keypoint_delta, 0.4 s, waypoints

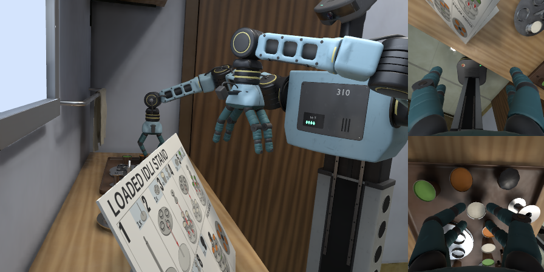R -202 324 1403, 0 100 -1, 97 0 24, 34, tips 19 -25 131, 19 25 131, -19 25 130, -19 -25 131. L 98 141 779, 0 100 0, -67 0 74, 112, tips 19 66 131, 19 -66 131, -19 -66 131, -19 66 131. Base. Camera 386, 1 17 99, 100 -7 0

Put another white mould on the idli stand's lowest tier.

R502519498509500502489500497t500505500i500493500m500493500r500505500 L500500500 B500500500
